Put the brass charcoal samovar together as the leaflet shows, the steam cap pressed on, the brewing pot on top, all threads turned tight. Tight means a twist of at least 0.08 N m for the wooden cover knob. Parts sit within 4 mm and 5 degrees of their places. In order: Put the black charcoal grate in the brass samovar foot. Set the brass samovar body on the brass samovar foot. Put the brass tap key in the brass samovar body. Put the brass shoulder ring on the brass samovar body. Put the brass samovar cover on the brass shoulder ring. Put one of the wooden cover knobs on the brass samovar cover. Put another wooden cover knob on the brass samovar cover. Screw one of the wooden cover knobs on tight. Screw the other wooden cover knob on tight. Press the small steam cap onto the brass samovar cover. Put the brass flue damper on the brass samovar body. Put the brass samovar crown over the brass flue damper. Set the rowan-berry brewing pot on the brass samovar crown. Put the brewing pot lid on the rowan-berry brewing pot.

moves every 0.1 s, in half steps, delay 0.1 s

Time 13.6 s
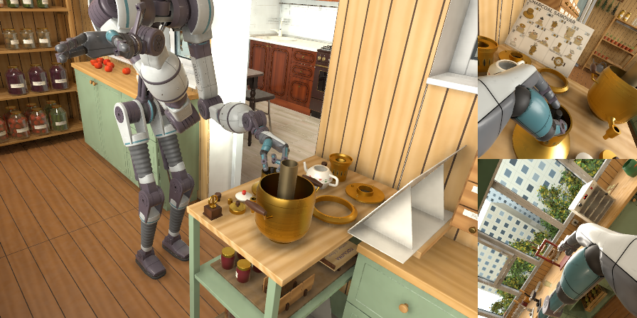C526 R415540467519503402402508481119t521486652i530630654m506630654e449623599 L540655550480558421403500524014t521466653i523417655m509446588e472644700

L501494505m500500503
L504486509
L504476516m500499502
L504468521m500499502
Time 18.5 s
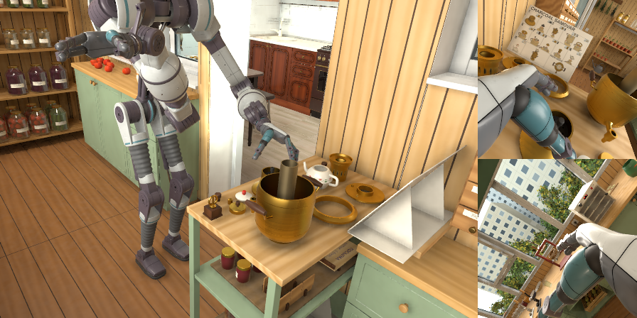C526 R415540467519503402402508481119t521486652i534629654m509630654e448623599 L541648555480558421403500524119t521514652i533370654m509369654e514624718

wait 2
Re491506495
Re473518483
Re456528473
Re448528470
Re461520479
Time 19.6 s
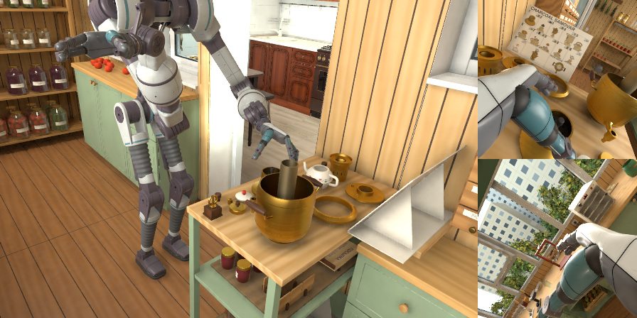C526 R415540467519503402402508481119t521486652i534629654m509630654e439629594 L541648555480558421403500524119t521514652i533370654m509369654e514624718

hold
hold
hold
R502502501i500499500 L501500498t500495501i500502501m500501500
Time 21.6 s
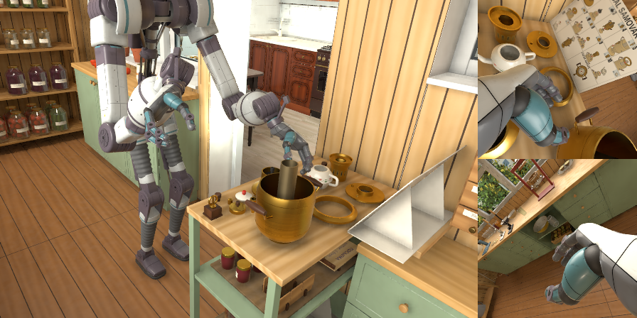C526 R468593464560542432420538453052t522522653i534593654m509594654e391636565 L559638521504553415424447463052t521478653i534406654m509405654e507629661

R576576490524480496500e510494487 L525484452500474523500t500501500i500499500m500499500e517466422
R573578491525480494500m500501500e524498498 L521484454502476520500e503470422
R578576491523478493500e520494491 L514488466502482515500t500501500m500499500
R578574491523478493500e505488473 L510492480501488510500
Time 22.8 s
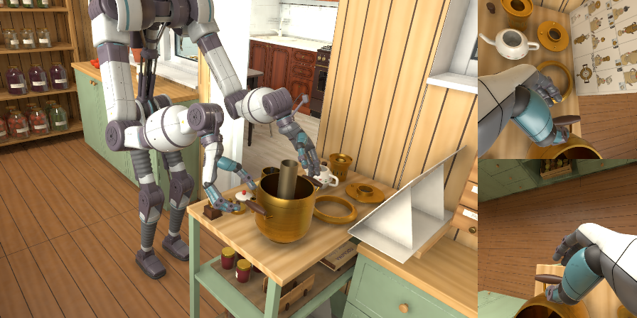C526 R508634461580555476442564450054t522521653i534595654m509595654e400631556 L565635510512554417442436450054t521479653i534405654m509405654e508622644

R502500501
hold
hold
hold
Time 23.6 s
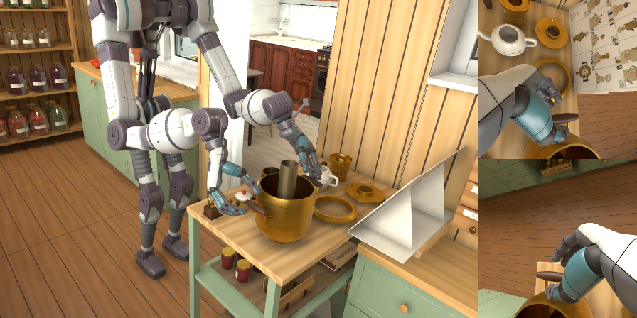C526 R514639460581555477442564450046t522525653i534591654m509591654e404630556 L565638505512554417442436450046t521475653i534409654m509409654e507620639

R526516492499500502500t500504500i500496500m500495500e502486478 L504516474t500496500i500504500m500504500
R513510494i500496500m500495500 L500506484i500504500m500505500
Rt500504500i500496500m500495500 Lt500497500i500504500m500504500
R503498502t499504500i500496500m500495500 L500500500t500496500i500504500m500504500
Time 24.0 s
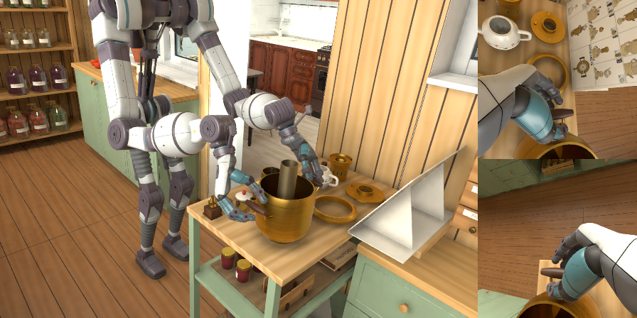C526 R517641459580555477441564450036t522529653i534586654m509585654e405628553 L566641501512555417443436449037t522471653i534414654m509414654e506618636

Rt499504500i500496500m500495500 Li500504500m500504500
Rt500505500i500496500m500495500 Lt500496500i500504500m500504500
Rt500505500i500496500m500495500 Lt500496500i500504500m500504500
Rt500505500i500496500m500495500 Lt500496500i500504500m500504500
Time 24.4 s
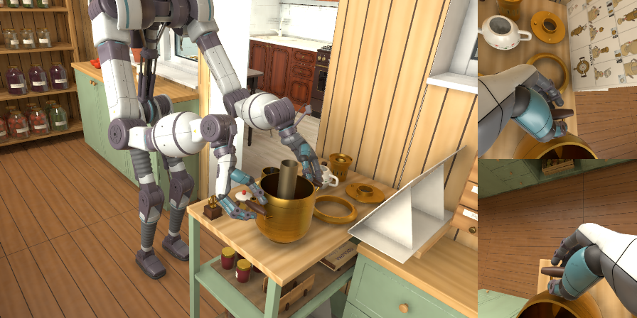C526 R518641459580555477442564450025t522534653i534581654m509579654e405628553 L566641501512555417443436449028t522467653i534419654m509419654e507619636

Rt500505500i500496500m500495500 Lt500496500i500504500m500504500
R500500500t500505500i500496500m500495500 Lt500496500i500504500m500504500
Rt500505500i500495500m500495500 Lt500496500i500504500m500505500
Rt500502500i500501500m500498500 Lt499496500i500504500m500505500
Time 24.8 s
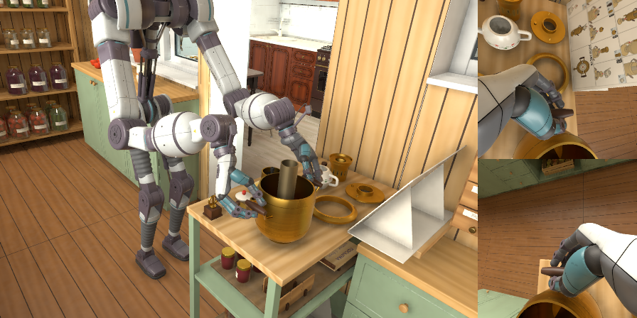C526 R518641459580555477442564450016t522539654i534577655m509574655e405628553 L566641501512555417443436449019t522462653i534423655m509424654e506619636

Rt501513496i499495498m500495497 Lt499500500i500499500m500505500
Rt503526490i498488495m499489494 Lt500494498i499503499m500502499
R500498500t504535485i497482494m499484492 L499498497t502480494i498509497m500507496
R498488499t504533486 L498486499t503474491i498512496m499510494
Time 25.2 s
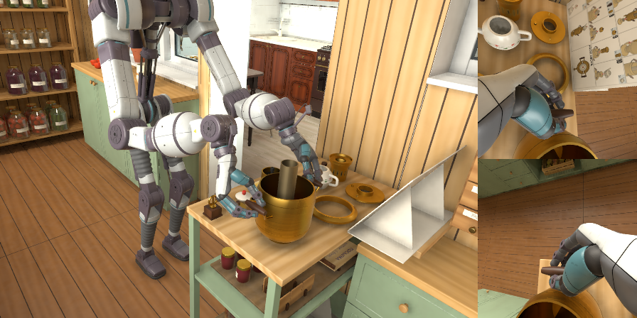C526 R518641459580555477442564450012t522542653i533577654m509572654e405628553 L566641501512555417443436449015t521461653i533424654m509426654e507618636

R497472501 L501472503
R498452511 L502454513t503475491i498514495m499513494
R496438526i498482494m499484492 L500440526t504472490i498516495m500515493e516496517
R493444554 L499444556t505470488i498517494m499517492e517508538
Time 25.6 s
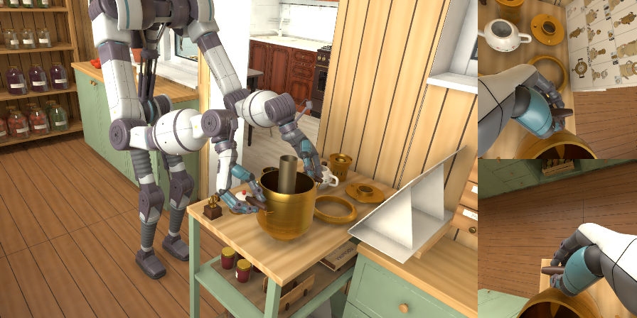C526 R518634461580555476441564450012t521543652i533577654m509573655e406628553 L566634502512555417443436449013t521458652i533424654m509426654e508618637

R492458575e487514520 L497456578t505468487i497518494e513520555
R494466583e471510506 L499464586m499518491e510526565
R493466580e468506499 L498466583e510522565
R493468580501500498500e480510509 L498466581e511520563
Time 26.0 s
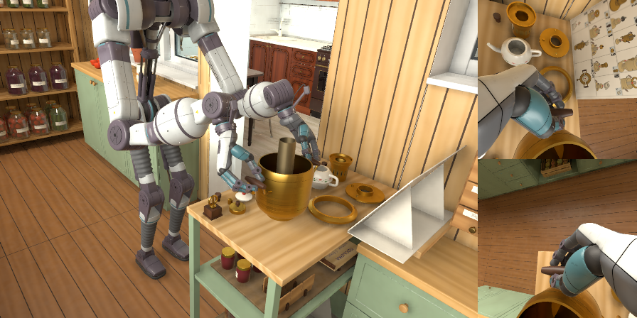C526 R517627477580555476441563450011t521543652i534577654m510573655e402630556 L566627518512555417443436449013t521458652i533424655m509426655e510623649

R493470580e493514524 L498468583500502500500e510518565
R494470583e499514528 L497468585e508516564
R494466583e500510523 L499464586e509512562
R494468583m498483491e488502500 L498466583500502500500e509510562
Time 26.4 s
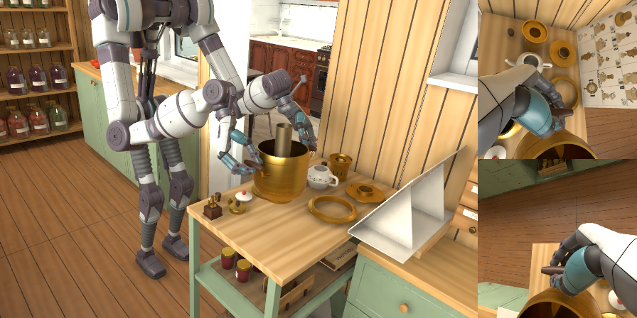C526 R517621493580554476441564450011t521543652i534577654m510573655e401633561 L565621535512555417443436449013t521458653i533424655m510426655e511626661

R494470583e486498492 L498468583e509510562
R493468580e496502502 L498466581e507508561
R495470581502500501500e507508519 L498468583500502500500e507506561
R496472584e512510526 L497470585e506504562
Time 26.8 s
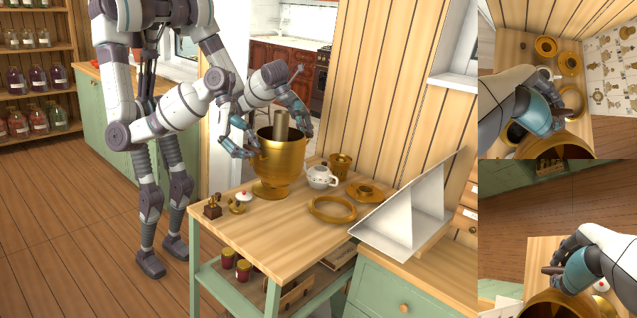C526 R516616510580555475441564451011t521543652i534577654m509573654e400634562 L564616551511555417442435450013t521458652i533424655m510426655e512628674

R496476584e510510530 L497474585e504504566
R494488579e505512531 L498486581t506468487e500506566
R495502570e500514531 L497498571e495506562
R495516544e490512524 L498512546
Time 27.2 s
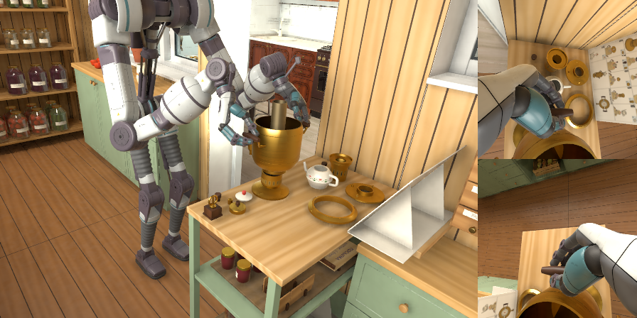C526 R515614526580555475440564451011t521543652i534577654m509573654e402636569 L564614567511555417442435450013t521458653i533424655m510426655e512630687

R498520518e486508515 L500518519500502500500
R499514502t506531487i497482493e490504505 L500514504
Re493502500
hold
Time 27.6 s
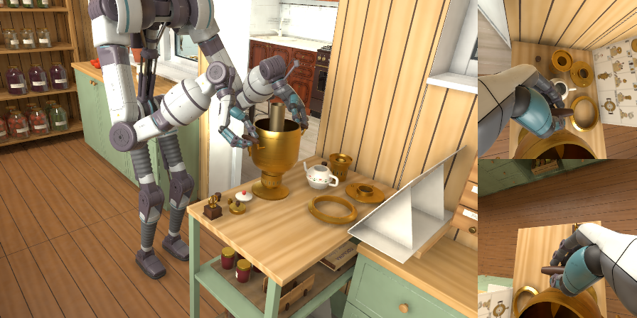C526 R516618528580555475441564451011t521543652i534577654m509573654e400637571 L564618569510555417442435450013t521458653i533424655m510426655e510631691

L498492503
hold
hold
hold
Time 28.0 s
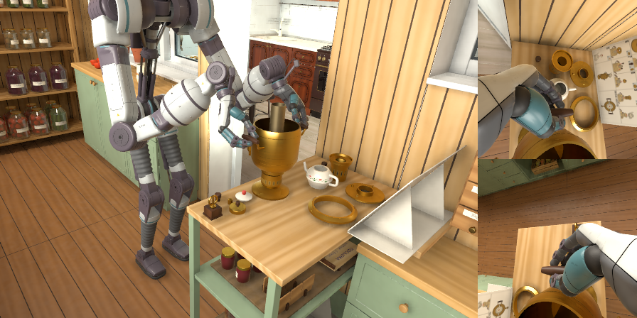C526 R515618529580555475441564451011t522543652i534577654m509573654e400637571 L564617569510555417442435450013t521458653i533424655m510426655e510631691

R495494501 L496494502
hold
hold
hold
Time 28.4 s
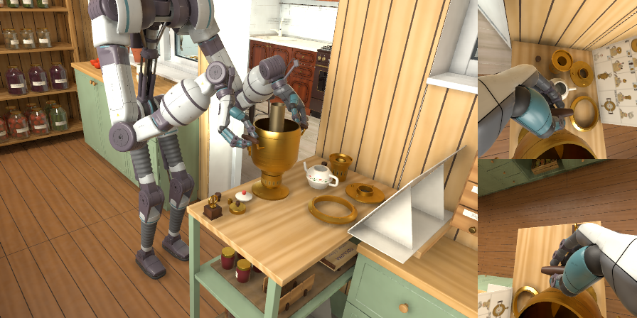C526 R515617529580555475441564451011t522543652i534577654m509573654e400637571 L564617569510555417442435450013t521458653i533424655m510426655e510631691

hold
R499502502502500501500 L501500503503502502500
R499508502505500503500 L502504504505502503500
R499512502 L502510504
R497510501502500501500 L501514503502500501500t507468487i497518493m498519490
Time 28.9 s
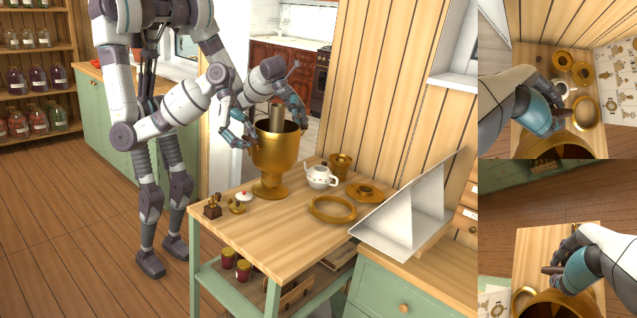C526 R515619529579557476440564452011t522543653i534577654m509573654e400637572 L564618569509556418442436449013t521458653i533424655m510426655e511630691

R495510501 L498512503
R495508501 L498508503
R496506502 L498504503
R497502501 L501502503
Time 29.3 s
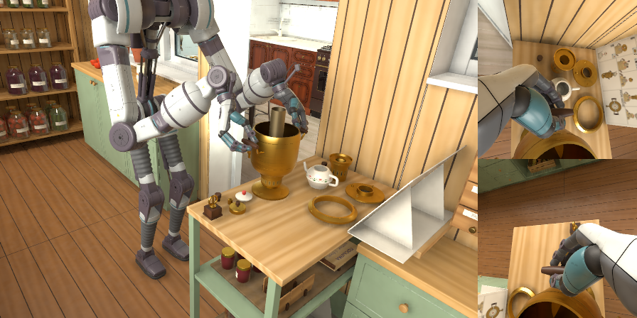C526 R515623529579557476439564453011t522543653i534577654m509573654e399638573 L564622569509557418443436449013t522459653i533424655m511426654e509631692

hold
L498496503
L498496503
hold
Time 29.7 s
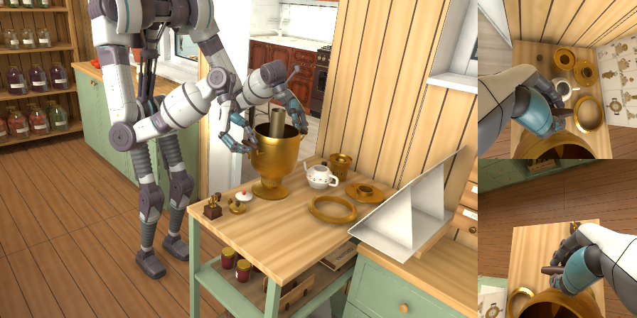C526 R515623529579557476440564453011t522543653i534577654m509572654e399638573 L564622570509557418443436449013t522459653i533424655m511426654e509631692

R497500501t504524491i498486495m499487493 L499500502t505476491i498514495m497514493
Rt501508498i499495499m499495498 Lt502492498i499505499m499505498
Rt500499500i500501500m500501500 Lt500501500i500499500m501500500
R497500501 Lm501499500
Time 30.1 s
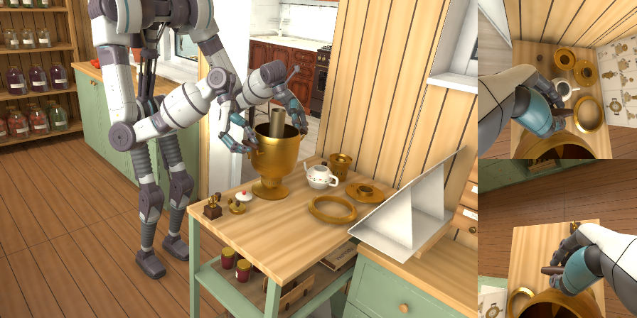C526 R515623529579557476440564452014t522541653i534577654m509573654e399638573 L564622570509557418443436449015t522460653i534424655m510426655e509631692

Ri500501500m500501500 Li500499500m501499500
Rt500501500i500501500m500501500 Lt500500499i500499500m500499500
Rt500499500i500503500m500503500 Lt500502500i500497500m500497500
Rt500494499i500507500m500509500 Lt499506500i499493500m500491499
Rt500489499i500510500m500511500 Lt499511500i500491499m499489499
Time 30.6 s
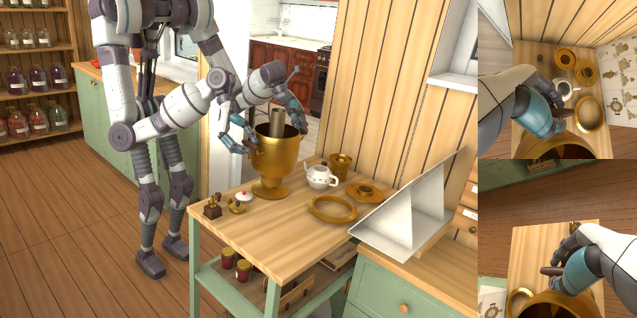C526 R515623529579557476440564453021t522538653i534581654m509577654e398638573 L564623570509557418443436449023t522463653i534419655m511421655e509631692

Rt500489500m500510500 Lt499509500i500493500
Rt500494500 Lt500505500
Rt500499501i499500500 Li500499500
R500498500 L500496500
R495494501i500498500 L500494504m499500500
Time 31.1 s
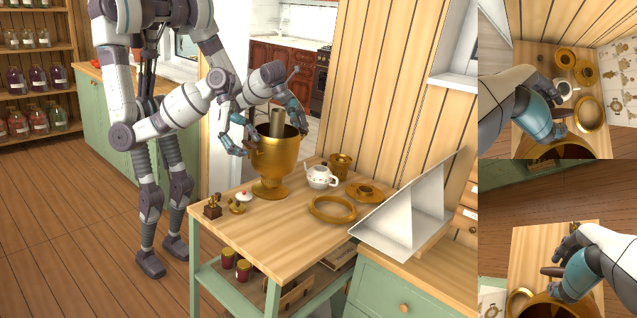C526 R515623529579557476440564453039t522528653i534589654m509587654e398638573 L564622570509557418443436449039t521472653i534413655m510413654e509631692

R485488505e493500493 L499488513t500499500
R471478508e486500492 L497478528
R462470512e484502495 L494470541
R457462513e486500496 L495460546
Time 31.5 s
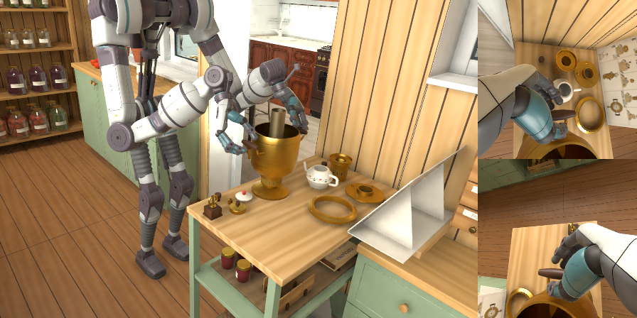C526 R511620530579557476440564453038t522529654i534587654m509587654e396638572 L564619574509557418443436449038t521471653i534413654m509413654e509631695

R459460513e490500494 L495460544
R474472508 L498472527
L499492509
hold
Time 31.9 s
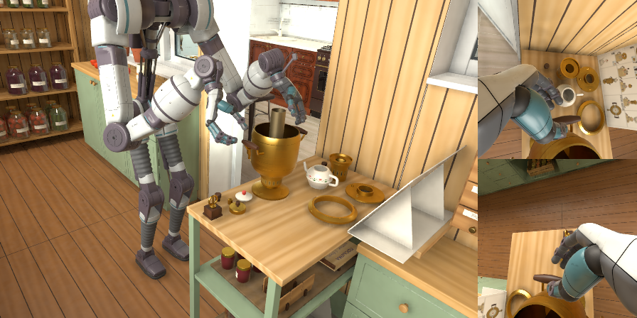C526 R504614532579557476440564452038t522529654i534587654m509587654e394639572 L562613581509557418443436449038t521471653i534413654m509413654e510630699

hold
hold
hold
R502496501
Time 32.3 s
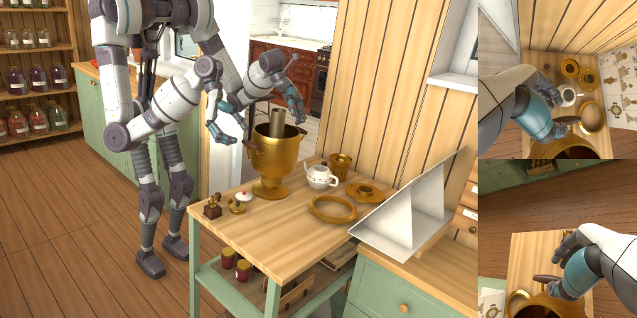C526 R504614532579557476440564453038t522529654i534587654m509587654e394639572 L563613581509557418443436449038t521471653i534413654m509413654e511630698

hold
hold
hold
R500500500
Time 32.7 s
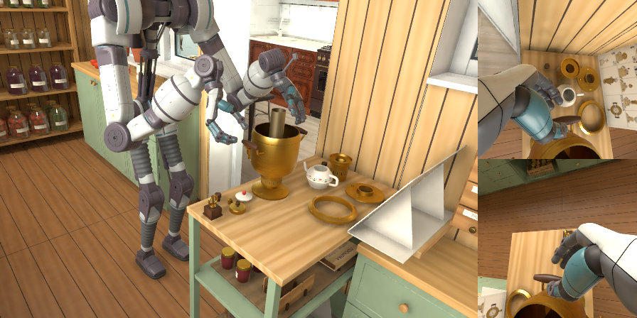C526 R504614532579557476440564453038t522529654i534587654m509587654e395638572 L563613581509557418443436449038t521471653i534413654m509413654e511630698

hold
Rt500499500i500502501m500499500
Rt500490502i498513503m499489493
Rt499475502i494527503m498473474
Rt500464499i491534499m498472455
Rt501469497i492528495m500481451
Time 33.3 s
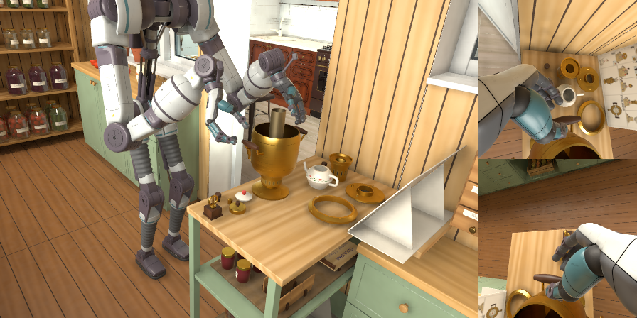C526 R504614532579557476440564453054t521513656i530608658m508567637e395638572 L563613581509557418443436449038t521471653i534413654m509413654e511630698

Rt500480496i493516495m501493467
Rm501499486
Rm500499494
hold
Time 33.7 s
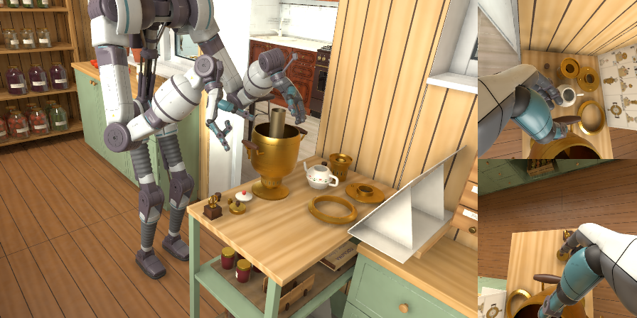C526 R504614532579557476440564453084t521487652i522627654m508555596e395638572 L563613581509557418443436449038t521471653i534413654m509413654e511630698

hold
hold
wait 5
Rt500503501i499499500
R496506495497496501500t500509501i499496501 L498502503502504497500
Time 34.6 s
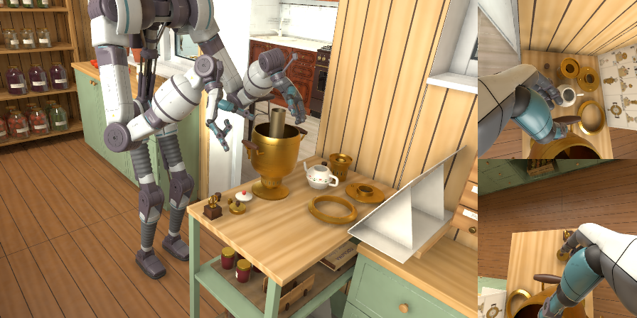C526 R504614532579557476440564453083t521487652i522627654m508554593e395638572 L563613581509557418443436449038t521471653i534413654m509413654e511630698

R492512490496492500500t500512501i499493501 L494504506504510493500
R484524481489484498500t500513501i500493500 L488508512507518488500e513486541
R476532474484476500500t500511500i500493499 L482512515509524485500e516482554
R471542471481470500500t500511500i500494498 L480516518511528481500
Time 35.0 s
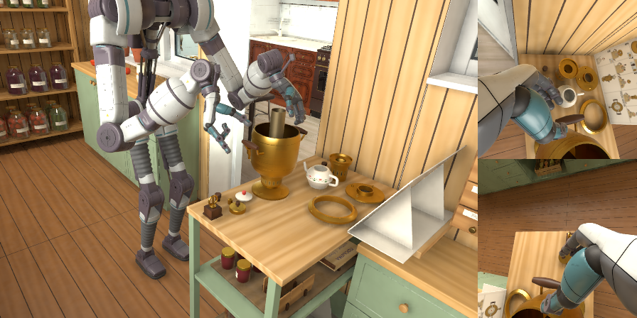C526 R502618529581556481445560442063t521502653i521615655m508554593e383638568 L560615583504560420432443453038t521471653i534413654m509413654e513628706

R470544468480468497500t500511500i500494499 L479516520513530480500
R470544465480468497500t500512500i500492500e380476466 L481514519513530480500
R470542465480468497500t500511500i500490500e382466463 L480516518514532481500
R470544465480468497500t500510500i500489500e388462464 L480518518514532481500
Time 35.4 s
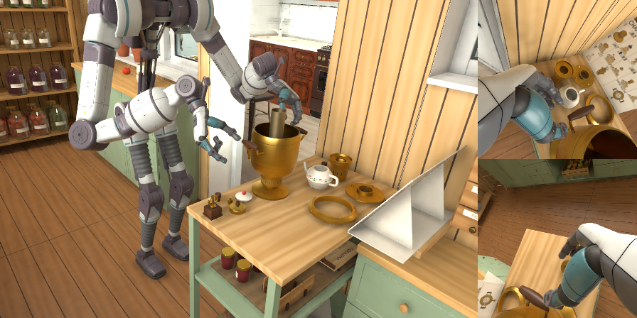C526 R496627523584553493461551423044t521515653i521606654m508554593e360634562 L556619587497568427416458465038t521471653i534413654m509413654e516623718

R470544465480468497500t500509500i500489500e393458468 L479516520513530480500
R469544467479468499500t500508500i501489500e400452467 L479518520513530480500
R470542465480468497500t500508500i501489500e409446465 L480516518513530480500
R470544465480470497500t500501500i500496500e416444465 L480516518511530481500
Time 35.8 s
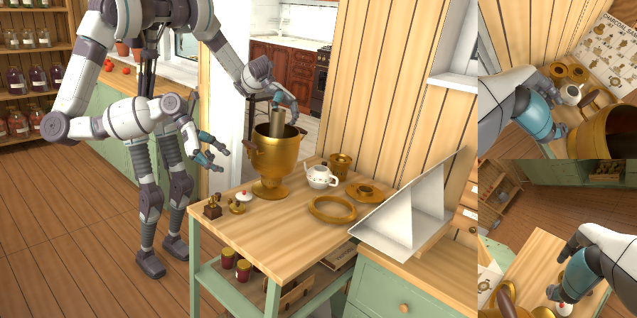C526 R490636516585553505481540410027t521526653i522592655m508554593e340624555 L551622592492575435405475482038t521471653i534413654m509413654e520616729

R470546465480470497500t501513498i501486498m501500497 L477518519511532481500
R471542466479468499500t500499500i500499500m500501500 L478516517513532480500
R471544466479468499500t500501500i500499500 L478516517514530481500
R473542464480468497500t500510498i501490498m500500499 L478516517513528482500
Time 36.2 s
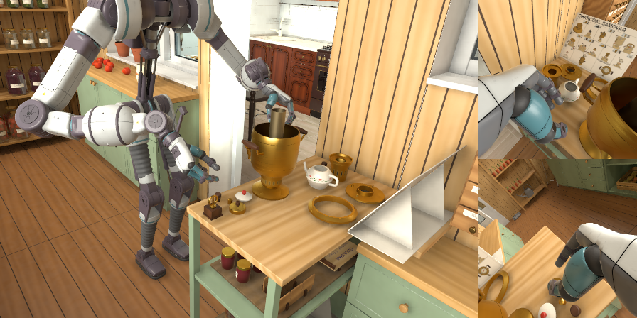C526 R485645510583554516502526404021t521529653i522587654m508555592e326613547 L546626596490582444401490503038t521471653i534413654m509413654e523609738

R473544464480468497500t500499500i500500501m500500501 L481514516510528483500
R473542467482470498500 L485512512508522486500e513468529
R474538470484472500500 L490508508505514491500e510476518
R481528477487480499500
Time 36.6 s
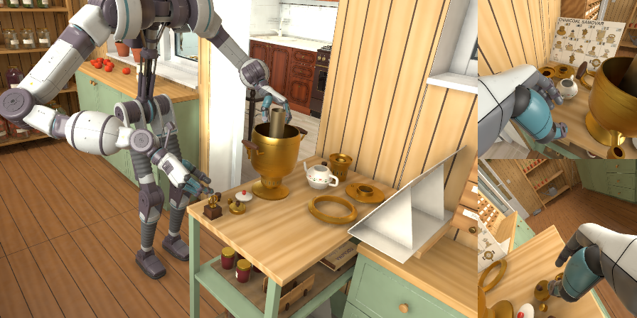C526 R479654504579556527523514404020t521530653i523586655m508554593e320601539 L543629599491587451402499518038t521471653i534413654m509413654e525603744

R487518483491488499500 L499502502
R493510493496494500500
L502498501500500500500
hold
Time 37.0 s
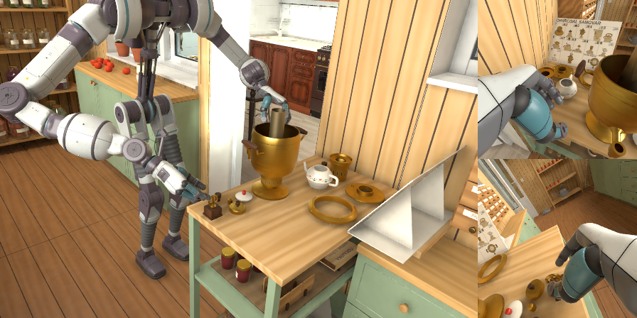C526 R477656502577556529529510405021t521529653i523587655m508555593e319598536 L543629599490587452402500519038t521471653i534413654m509413654e525603744

L500500500
hold
hold
hold
R501500498 L501502498
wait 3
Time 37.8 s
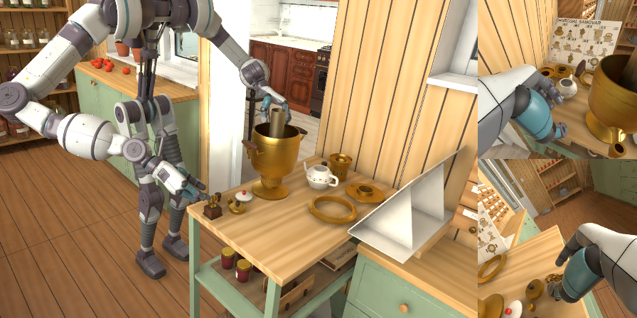C526 R477656502577556529529510405021t521529653i523587655m508555593e319598536 L543629599490587452402499519038t521471653i534413654m509413654e525603744

R508514498t500501501i500496500
R516528496502500501500t500504501i500493500
R522534499
R521528504t500506500i501493500
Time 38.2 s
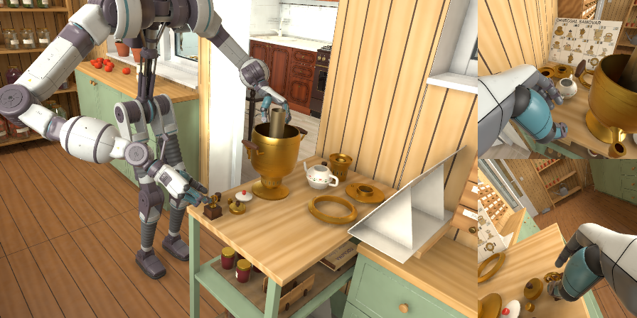C526 R480661501577557530529510405016t521532654i523581655m508555593e323601537 L543629599490587452402500518038t521471653i534413654m509413654e525603744

R515524507t500506500i501493500
R508512502t500506500i501493500
Rt500506500i501493500
R500502500t500506500i501493500
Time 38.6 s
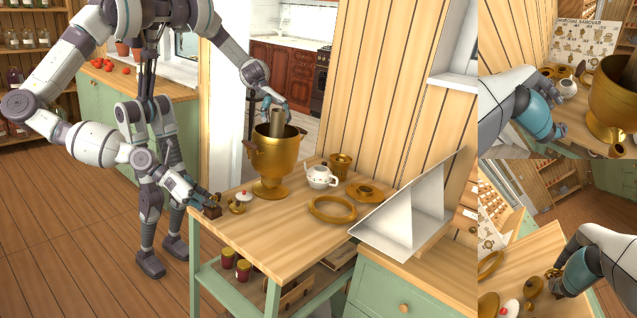C526 R482664502577557530529511405005t522538654i524573655m508555593e325604538 L543629599490587452402500519038t521471653i534413654m509413654e525603744

Rt500506500i501493500
Rt500506499i501493499 L500500500
Rt500506499
Rt500506500
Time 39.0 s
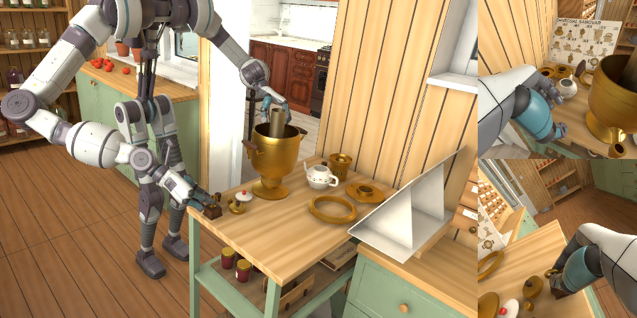C526 R482664502577557530529511405000t522545653i525566655m508555593e325604538 L543629599490587452402499518038t521471653i534413654m509413654e525603744

Rt500503499i500496499
Rt501508497i502491497m500500497
Rt501512495i502485495m500499496
Rt501513496
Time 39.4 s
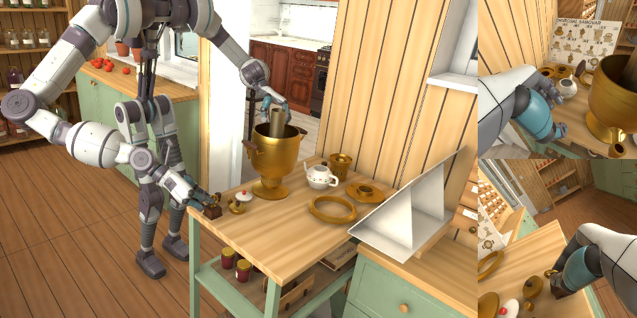C526 R482664502577557530529511405000t521547653i525564655m508554591e325604538 L543629599490587452402499519038t521471653i534413654m509413654e525603744

R500498500t502513496i502487495m500500496
R500490500m500500496
R500480500m500500496e496486488
R500464500m500500496
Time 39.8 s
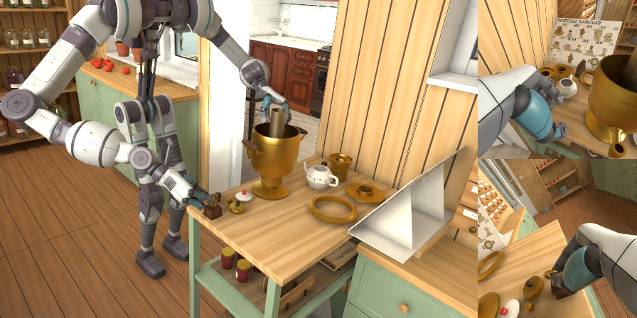C526 R482662502577557529529511405000t521547653i525563654m508554586e325603537 L543629599490587452402500519038t521471653i534413654m509413654e525603744

R502450504
R509442520501498498500m501500496
R518446539501496498500
R530456563500494500500m500501497
